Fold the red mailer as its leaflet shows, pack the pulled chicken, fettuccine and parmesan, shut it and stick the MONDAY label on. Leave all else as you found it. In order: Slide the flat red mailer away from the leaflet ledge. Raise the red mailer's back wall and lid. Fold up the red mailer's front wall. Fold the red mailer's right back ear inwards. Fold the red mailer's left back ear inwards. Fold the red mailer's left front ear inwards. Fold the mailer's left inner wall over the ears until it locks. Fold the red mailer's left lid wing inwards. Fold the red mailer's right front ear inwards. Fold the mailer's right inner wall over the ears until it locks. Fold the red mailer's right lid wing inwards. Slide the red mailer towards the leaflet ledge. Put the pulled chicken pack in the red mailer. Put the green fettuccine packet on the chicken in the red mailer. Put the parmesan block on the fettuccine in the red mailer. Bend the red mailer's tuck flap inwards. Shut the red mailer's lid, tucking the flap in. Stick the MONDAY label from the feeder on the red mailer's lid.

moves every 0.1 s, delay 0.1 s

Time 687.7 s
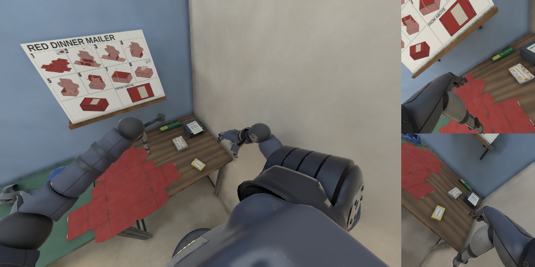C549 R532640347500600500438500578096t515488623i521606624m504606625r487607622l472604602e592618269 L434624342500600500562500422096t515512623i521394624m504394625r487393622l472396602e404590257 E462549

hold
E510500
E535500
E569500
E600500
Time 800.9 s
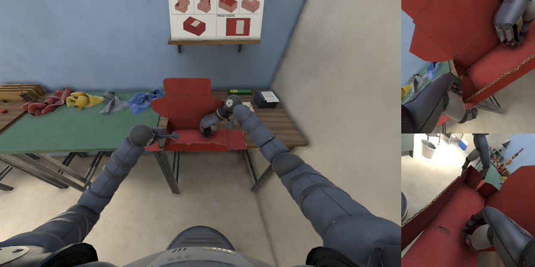C549 R508637367500600502400500502000t516538623i520554624m505550624r488549621l475551609e570602302 L457631346500600501501501400035t515479625i521427626m504429626r487428622l472428609e409622271 E501549

L513504505t500490500i500513500m500506500r500511500l500505500
L513504505t500501499i500508499m500506499r500506500l500504500
L512504505t502491497m500502499r500505500l500504500
L510503505t504477492i500508496m500505497
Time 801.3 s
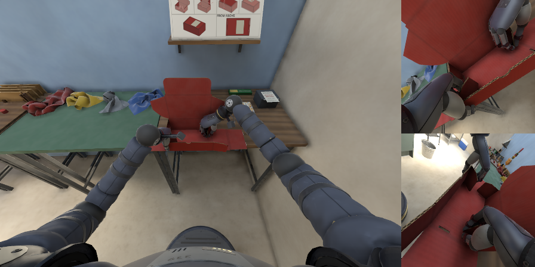C549 R508637367500600502400500502000t516538623i520554624m505550624r488549621l475551609e570602302 L462632347500600500501500400020t514475625i521439626m504439625r487440622l472437609e413623273 E501549

L508502505t505465486i499513494m501507496
L508501505t506466486i499515494m501507497
L507500504t505476489i499514494m500506498r500502500l500502500
L508500503t506479491i500515494m500507498r500503500l500503500
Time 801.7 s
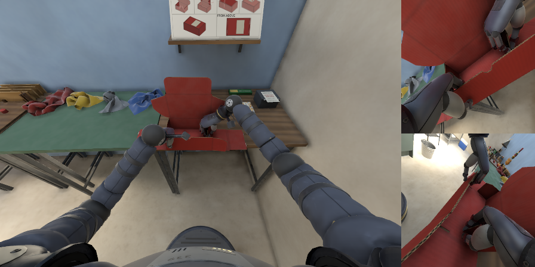C549 R509637367500600502400500503000t516538623i520554624m505550624r488549621l475551609e571602302 L465633348499600500501500400001t513460621i520443624m505444623r487443622l472440609e415623274 E501549

L508500502t506482493i500515495r500503500l500503500
L507500501t506485495i500510497m500505499
L507501500t506489496i500508498m500504499
L506501500t506493498i501505498m500502499
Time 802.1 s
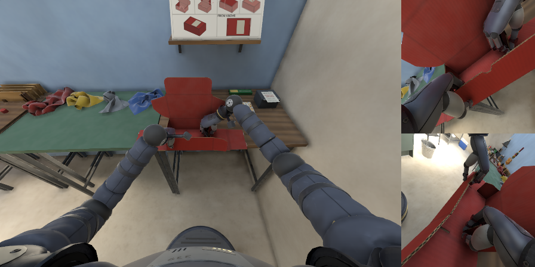C549 R509637367501600502400501502000t516538623i520553624m505550624r488549621l475551609e571602302 L466633347499600500501500400002t512461622i520444624m504445624r487445622l472444609e415624274 E501549

Lt505498500i501503499m501501499
L505502501t505500500i500501499
Lt503501501i500499500m500499500
Lt502501500
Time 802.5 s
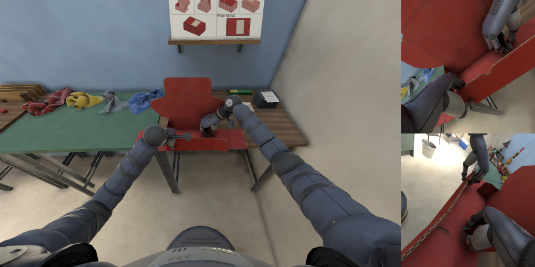C549 R508637367501600502400501502000t516538623i520553624m505550624r488549621l475551609e570601302 L467633346500600501501501400005t515464623i521443624m504445623r487446622l472444609e415624274 E501549

Lt501497500i500503500m500500501r500502500l500502500
Lt500497500i500503500
Lt500498500i500502500m500500501
Ll500501500
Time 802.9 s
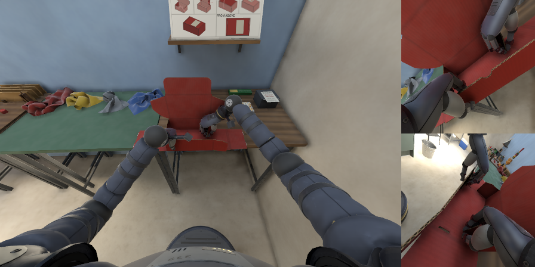C549 R508637367501600502400501502000t516538623i520553624m505550624r488549621l475551609e570601303 L467633346500600501501501400006t515466624i521444625m504444624r487447622l472445609e415624274 E501549

Li500501500m500501500r500501500l500501500
L499502503t500499500m500501500
L499502504t500501500i500499500m500499500r500499500l500499500
L499502506t500502500i500498500m500497500r500497500l500497500
L499502507t500503500i500496500m500496500r500495500l500495500
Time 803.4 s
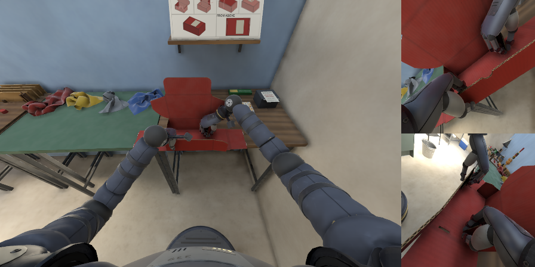C549 R508637367501600502400501502000t516538623i520553624m505550624r488549621l475551609e570601303 L467633347500600500501500400010t515468624i521442625m504444625r487447622l472445609e415624274 E501549

L498502507t500503500i500496500m500495500r500495500l500495500
L498501507t500511499i500486499m500487500r500484500l500484500
L498501507t499516499i500481499m500486500r500480500l500481500
L496501507t499515499i500481499m500487501l500486500
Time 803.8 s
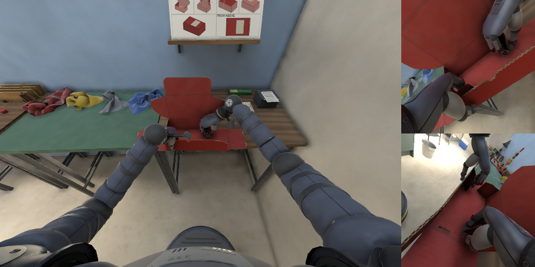C549 R508637367501600502400501502000t516538623i520553624m505550624r488549621l475551609e570601302 L466633349500600500501500400035t515480624i521428625m504431625r487431622l472429609e415623275 E501549

L489502505t500506500i500493501l500492500
L482502504t500498500i500502501m500497500
L478502504
L475501503501500500500t500496501
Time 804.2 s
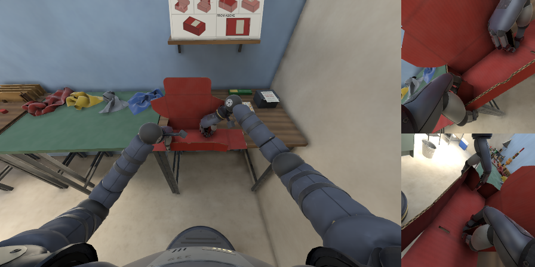C549 R508637367501600502400501502000t516538623i520553624m505550624r488549621l475551609e570601303 L460633350500600501501501400046t515485624i521422625m504424625r487424622l472421609e411622273 E501549

L469499499506500500500e471496479
L464497495512500500500t500497500i500501500
L470496494512500500500t500499500
L480497496508500500500
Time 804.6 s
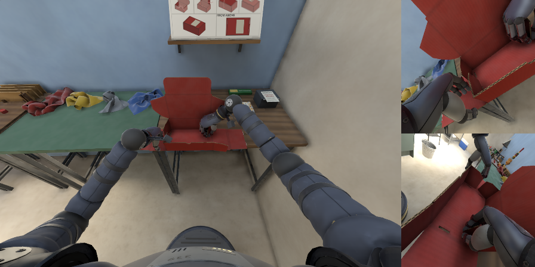C549 R509637367501600502400501502000t516538623i520553624m505550624r488549621l475551609e570601303 L446630348500599516500516401042t515482625i521424625m504424625r487424622l472421609e399621262 E501549

L490500499504500500500t500501500
hold
hold
hold
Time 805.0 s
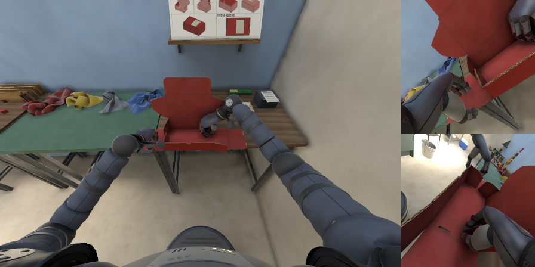C549 R508637367501600502400501502000t516538623i520553624m505550624r488549621l475551609e570601302 L444630347500598518500518402043t515483625i521424625m504424625r487424622l472421609e396620258 E501549

L493501502503500500500t500508500i500492500m500492500r500492500l501492500
L485500502508500500500t500512500i500488500m500488500r500488500l501490500
L475500502515500500500
L467500501521500500500m500495500
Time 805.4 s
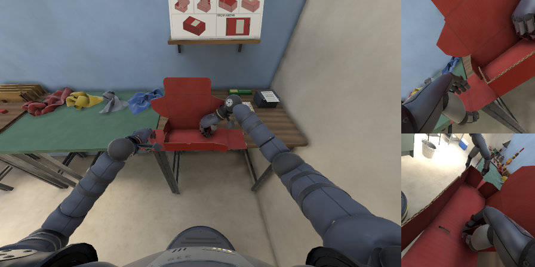C549 R508637367501600502400501502000t516538623i520553624m505550624r488549621l475551609e570601302 L438630348500596530500530404064t515493625i521413626m504414625r487413622l473411609e392619250 E501549

L464501501523500500500l500498499
L467504501521500500500
L476513503514500500500
L486522504507500500500
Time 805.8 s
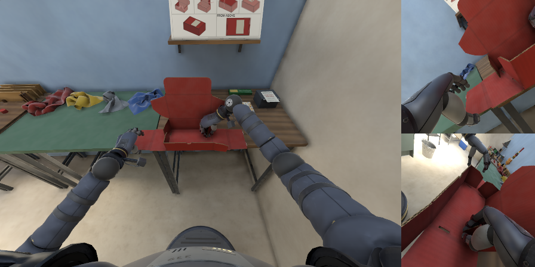C549 R509637367501600502400501502000t516538623i520553624m505550624r488549621l475551609e570601303 L425631348500583555500555417067t515495625i521412625m504412625r487412622l473413610e389617231 E501549

L492527506l499497499
L496527507501499500500
L498519512
L499509516
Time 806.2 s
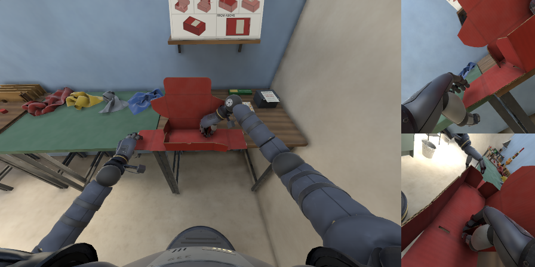C549 R508637367501600502400501502000t516538623i520553624m505550624r488549621l475551609e570601303 L423640351500582558501558418067t515495625i521412625m504412625r487412622l473412610e394621229 E501549

L499500516
L500495512
L500489508e491494510
L500485504e489492507
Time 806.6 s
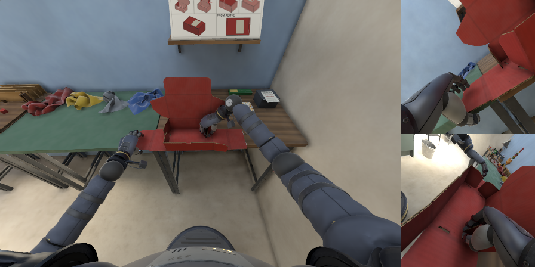C549 R508637367501600502400501502000t516538623i520553624m505550624r488549621l475551609e570601302 L423638355499581558501558419067t515495625i521412625m504412625r487412622l473412610e393620234 E501549

L501482502e490492506
L502480502e492494507
L504477503e492494508
L505475503e492494510
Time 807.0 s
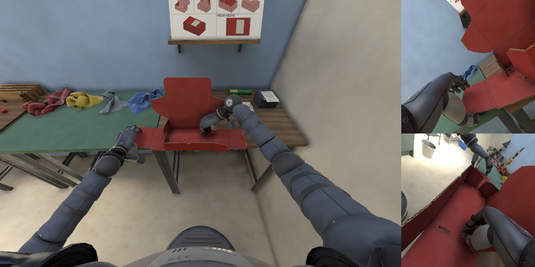C549 R508637367501600502400501502000t516538623i520553624m505550624r488549621l474551609e570601302 L424629355500581558501558419068t515495625i521412625m504412625r487412622l473412610e389618236 E501549

L507474504e494494513
L510473505t500498500e497496517
L515472507
L518472508t501496500
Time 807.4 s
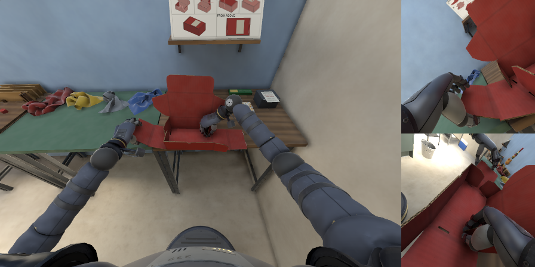C549 R508637367500600501400500503000t516538623i520553624m505550624r488549621l473551609e570601303 L428617356499581558501558419070t514497624i521412625m504412625r487412622l473412610e388616243 E501549

L522474509499499499500
L524476510499497498500
L527480509500496497500t502496500
L528483509500496496500
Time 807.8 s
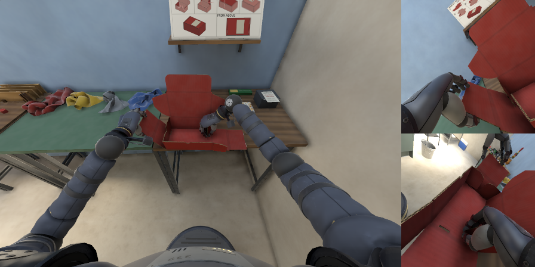C549 R508637367500600501400500503000t516539623i520553624m505550624r488549621l473551609e570601302 L439605359500581558506558419068t513495624i521412625m504412625r487412622l473412610e395619255 E501549

L528487509500495496500
L527490509500495496500t504496501
L522494507500496497500
L515496505500497498500t503498500
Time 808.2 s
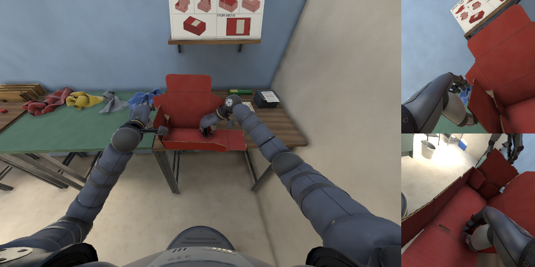C549 R508637367500600501400500503000t516539623i520554624m505550624r488549621l473551609e570601302 L449601361500581558513558420065t516492625i521412625m504412625r487412622l473412610e407624265 E501549

L507499503t502499500
Lt501500500
Lt501501500
Lt500502500
hold
Lt500502500
L501501502t500502500
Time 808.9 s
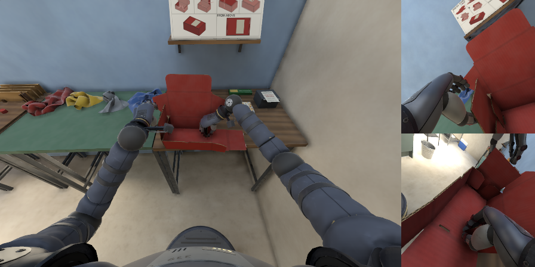C549 R508637367500600501400500503000t516539623i520554624m505550624r488549621l473551609e570601302 L450600361500581558514558420067t515494625i521412625m504412625r487412622l473412609e409624267 E501549

Lt499502500
Lt499502500
hold
Lt500502500
hold
L500504501t500496500i500505500m500505500r501505500l499502500
L501509500l499502500
L501516498t500496500i500504500
L502523496500502500500t500497500m500501500r500501500l500499499e494504482
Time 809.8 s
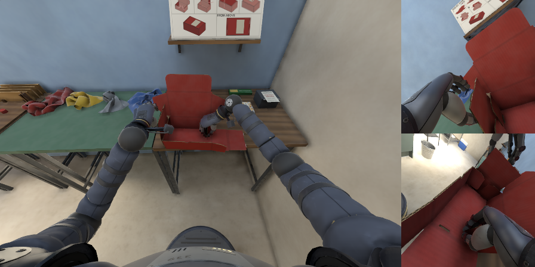C549 R508637367500600501400500503000t516539623i520554624m505550624r488549621l473551609e570601302 L451603361500581558514558420060t515491625i521416625m504416625r488416622l473417611e409625264 E501549

L501526491t501491500i500505500m500503500l499498498e493504477
L500523484499499501500t501485499i500508500m500505500l499497498e496505474
L499518479499497502500t501502500i500499500m499500500l500501499e499506473
L498516476500497502500t500509500m500498500l500498499e499506472
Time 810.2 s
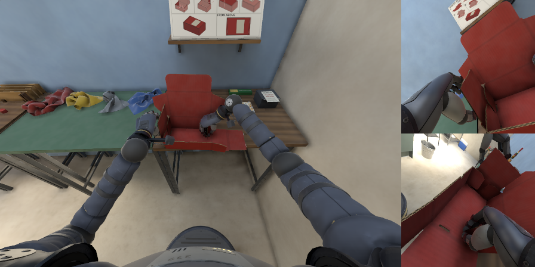C549 R508637367500600501400500503000t516539623i520554624m505550624r488549621l473551609e570601302 L451612355500581558514558419043t515480624i521422626m504420625r488416622l473416609e407627253 E501549

L501514479500497502500t500512500l500499500e503506476
L508510485499496502500t500504500e511507487
L514507493499496502500
L518505500499497502500t500499500
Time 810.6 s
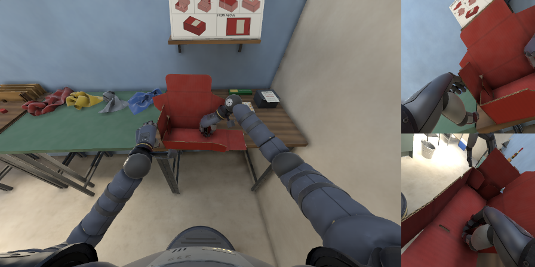C549 R508637367500600501400500503000t516539623i520554624m505550624r488549621l473551609e570601302 L452617346495581558516558420058t515491624i521417625m504417625r488416622l473415609e411630247 E501549

L516504507499499503500t500499500
L510502514499501503500
L506502516498505502500i501499500
L505502515498509502500i502499500
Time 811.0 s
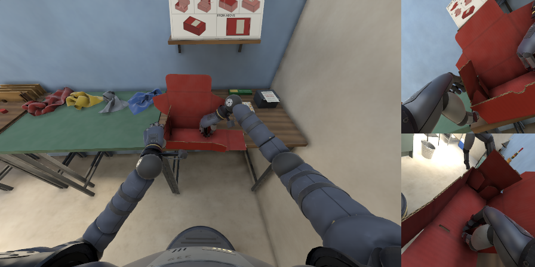C549 R508637367500600501400500503000t516539623i520554624m505550624r488549621l473551609e570601302 L457617349491582557515558420057t515490624i520417625m504417625r488416622l473415609e415631252 E501549

L505502512497514502500
L506503509496521501500i503499500
L506503506495525500500t501498500
L506503504494525500500t502497500
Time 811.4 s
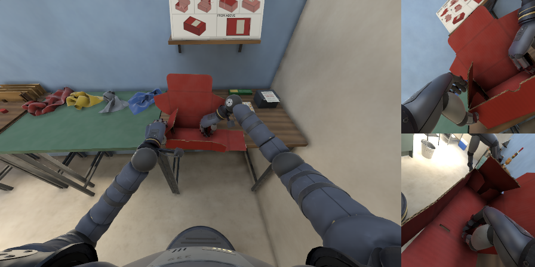C549 R508637367500600501400500503000t516539623i520554624m505550624r488549621l473551609e570601303 L459618352502584555495555416060t514492624i520416625m504417625r488416622l473415609e403625255 E501549

L506503503493524501500t502495500i501503500m500501500r500506500l500505500
L506503504492524503500t502491500i500505500m500502500
L505503504491523504500t501492500
L505503504489522504500t501493500i500505500m500502500r500502500l500502500
